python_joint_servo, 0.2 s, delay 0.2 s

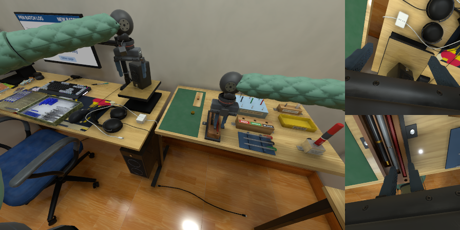R joints 93 49 -97 123 95 -86 -99, 615 -156 61, -11 2 -99, -15 -99 0, 22. L joints 102 55 -89 108 100 -98 54, 733 286 236, 0 0 -100, 0 100 0, 110. Torso joints 556. Camera 146 11 520, 74 9 -67, 13 -99 0
right.servo_j([1.619, 0.855, -1.690, 2.140, 1.659, -1.497, -1.721])
right.gripper.move(0.022)
left.servo_j([1.776, 0.958, -1.549, 1.891, 1.737, -1.709, 0.946])
left.gripper.move(0.110)
torso.move(0.556)

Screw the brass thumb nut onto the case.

right.servo_j([1.623, 0.853, -1.686, 2.139, 1.664, -1.501, -1.720])
right.gripper.move(0.040)
